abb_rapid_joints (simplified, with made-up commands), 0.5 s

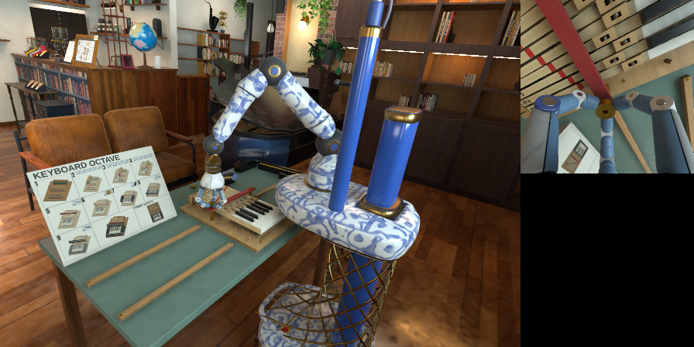R joints -37 40 9 111 -12 30 -70, 371 307 78, 1 0 -100, -58 82 0, 19, tips 0 -20 132, 14 8 132, -15 8 133. Torso joints 574. Base. Camera -363 1015 650, 54 -75 -38, -79 -61 8
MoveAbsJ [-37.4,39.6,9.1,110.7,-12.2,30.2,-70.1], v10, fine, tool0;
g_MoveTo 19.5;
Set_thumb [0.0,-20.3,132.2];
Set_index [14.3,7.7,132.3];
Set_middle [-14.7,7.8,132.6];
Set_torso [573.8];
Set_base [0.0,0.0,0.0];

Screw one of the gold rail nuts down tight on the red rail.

MoveAbsJ [-50.6,39.5,-7.4,110.7,9.1,30.0,-21.3], v150, fine, tool0;
g_MoveTo 4.6;
Set_thumb [0.0,-10.8,126.8];
Set_index [5.0,-0.5,125.2];
Set_middle [-4.4,-0.1,125.1];
Set_torso [575.1];
Set_base [-0.1,-0.2,0.0];
